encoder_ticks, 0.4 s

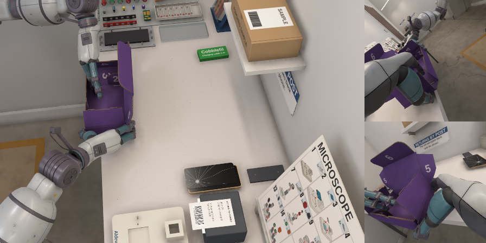R joints 69 35 -41 108 49 -45 68, 777 16 35, 3 82 -58, 100 -2 3, 119, tips 22 -18 148, 29 138 148, 6 128 155. L joints 80 47 -35 94 97 -82 -62, 752 240 46, 15 -12 -98, 3 99 -12, 108, tips 21 -10 153, 21 -105 154, 6 -172 141. Torso joints 327. Base. Camera 893 -789 1132, 9 59 -81, 99 -15 0
2836,2448,1579,3282,2607,1532,2817,119,22,-18,148,29,138,148,6,128,155,2961,2586,1655,3119,3150,1119,1338,108,21,-10,153,21,-105,154,6,-172,141,327,0,0,2048

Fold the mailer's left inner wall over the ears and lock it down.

2835,2446,1579,3281,2603,1528,2822,115,20,-12,150,29,134,150,6,117,156,2984,2585,1628,3131,3126,1116,1362,107,21,-11,153,21,-105,154,6,-172,140,328,0,0,2048
